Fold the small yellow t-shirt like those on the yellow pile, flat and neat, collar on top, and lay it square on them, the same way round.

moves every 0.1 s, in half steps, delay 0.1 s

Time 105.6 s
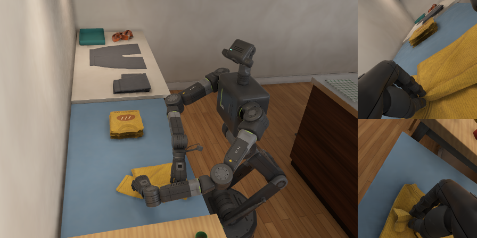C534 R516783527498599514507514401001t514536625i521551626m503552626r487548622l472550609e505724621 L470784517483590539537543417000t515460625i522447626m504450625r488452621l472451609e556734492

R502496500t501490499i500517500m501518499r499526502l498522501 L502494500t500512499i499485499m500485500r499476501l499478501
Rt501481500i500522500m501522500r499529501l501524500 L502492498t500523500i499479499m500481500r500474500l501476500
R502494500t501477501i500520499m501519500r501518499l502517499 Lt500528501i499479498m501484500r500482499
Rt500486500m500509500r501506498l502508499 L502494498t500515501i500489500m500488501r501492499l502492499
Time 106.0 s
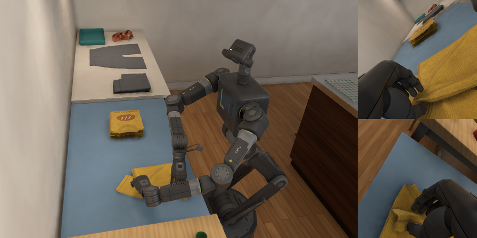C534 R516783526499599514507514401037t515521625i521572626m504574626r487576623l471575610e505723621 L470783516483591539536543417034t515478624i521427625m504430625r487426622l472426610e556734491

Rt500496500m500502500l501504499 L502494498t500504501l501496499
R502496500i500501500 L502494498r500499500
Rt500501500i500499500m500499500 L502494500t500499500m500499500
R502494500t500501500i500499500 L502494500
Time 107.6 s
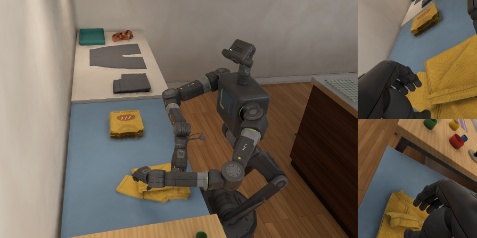C534 R517767530500600505494505400043t515518625i521576625m504576625r487576622l472579609e500719629 L475767510489598518551521417043t515482624i521424626m504424626r487424622l473422609e566721480

R496484536496522500500 L532482497489480493500
R496486542496524500500e486496535 L536482498489476493500
R495488546496526500500e486496537 L540486500491474493500
R493490552498528502500 L544486500491472493500
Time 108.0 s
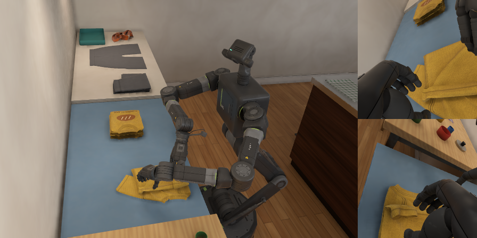C534 R516765538501600502478502403043t515518625i521576625m504576625r487576622l472579609e497718636 L482764508492599509564512425043t515482624i521424626m504424626r487424622l473422609e575716475

R492490557498530502500 L548488501493470491500
R492490559498532502500 L550488503493468491500
R490492563498534500500 L554492503495466491500
R489494567500536500500 L558494506495464493500
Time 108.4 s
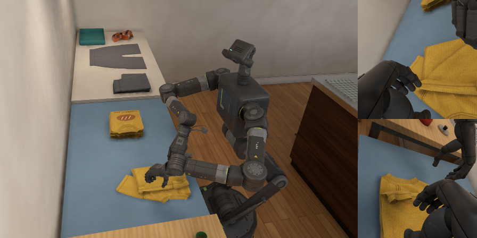C534 R514763549500600500457500410043t515518625i521576625m504576625r487576622l472579609e495719645 L492762508496600503580505440043t515482624i521424626m504424626r487424622l473422609e586711471

R489496565500534500500 L556494508497464494500
R492496557500530500500 L549494509498468496500
R493498548500526500500 L540496506498474496500
R494498538500520500500e498498518 L530498505498480498500
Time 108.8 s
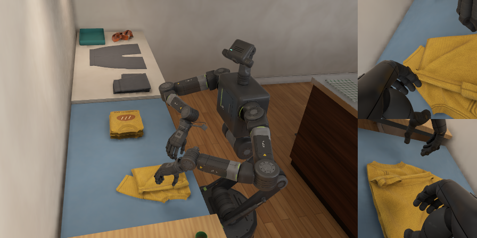C534 R512763560500600500438500421043t515518625i521576625m504576625r487576622l472579609e495721653 L502762509499600501591501459043t515482624i521424626m504424626r487424622l473422609e596708470

R498500524502512500500 L520498504500488498500
R499498512
hold
hold
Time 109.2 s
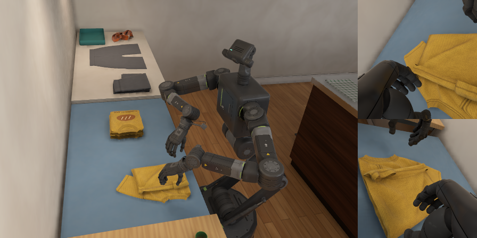C534 R511763563500600501434501425043t515518625i521576625m504576625r487576622l472579609e494721654 L504762509500600501593500464043t515482624i521424626m504424626r487424622l473422609e598707469

R500498502
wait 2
L504498504498504500500t500505500i500495500m500495500r500494500l500495500
R498500500 L507498509498508498500t500511500i500489500m500489500r500489500l500489500
R496500500 L511498513498514496500t500516500i500485500m500485500r500485500l500486499
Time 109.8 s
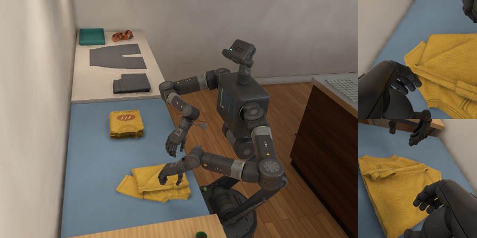C534 R511763563500600501434501425043t515518625i521576625m504576625r487576622l472579609e494721654 L504762509500600500593500462049t515485624i521421626m504421626r487420622l473419609e597707469

R496502500 L512496517498518496500t500518500i500483500m500483500r500484500l500486496
R494502499498498500500 L514498520498522496500t500518499i500484499m500483499r500483500l499487494
R492504497 L516498524496526496500t500514498m500486499r500489500l499489495
R490506497500498500500 L518500524497530494500i500492499m500491500r500492500l500494497
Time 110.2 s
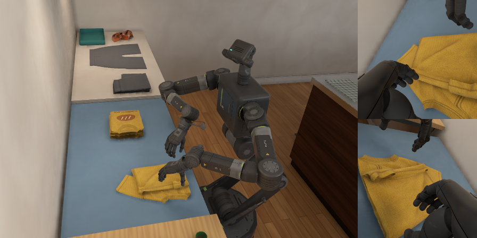C534 R510764563500600500435500424043t515518625i521576625m504576625r487576622l472579609e494721655 L507762512503600499587497451092t515507624i521400625m504400625r487399622l472400605e596707469

R490508497500496500500 L519500526495532493500m500496500r500495500e486498501
R490508497 L519500526495532493500t500501500l500499499e484496500
R490508497 L519500528495530493500
R492510497500498500500 L519502526495528493500
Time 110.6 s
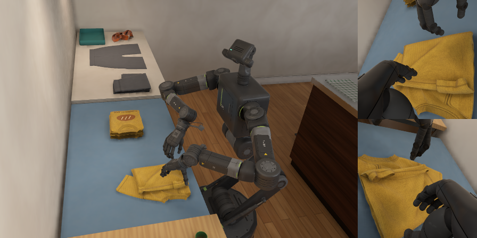C534 R508765561500600500436500423043t515518625i521576625m504576625r487576622l472579609e495722655 L511762517506600494574492433096t515513623i521395625m504394625r487393622l472396602e593707470

R492510497 L520502524495528493500l500501501
R492512497500498502500 L518502520494528495500
R492512497 L516504520494526495500l500501501
R492512497500498500500 L516504520494524495500l500499500
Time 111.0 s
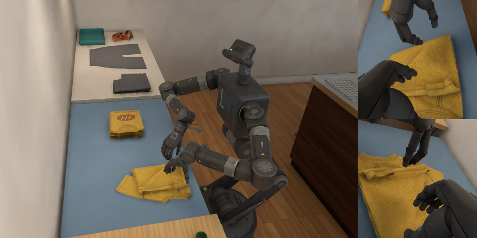C534 R506768560500600500437500422043t515518625i521576625m504576625r487576622l472579609e495723655 L514763521508599489559486421096t515512623i521395625m504394625r487393622l472396603e590708470

R492512499 L516504518494522495500
R492514499 L514504516494520497500
R494514499 L513506515494520497500
R494514497 L513506513496518498500
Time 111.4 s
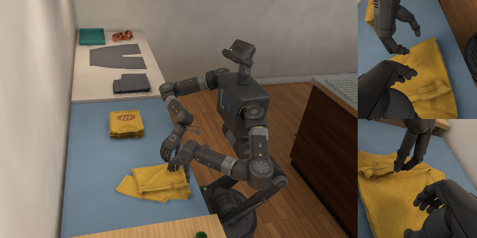C534 R504771560500600501438501422043t515518625i521576625m504576625r487576622l472579609e495724655 L517764524509598484547482413096t515512623i521395625m504394625r487393622l472397603e587709471

R494514497 L511508511496516498500
R492516497 L511514511494516497500
R492516499 L511520511494516497500
R492518499 L511526511494514497500
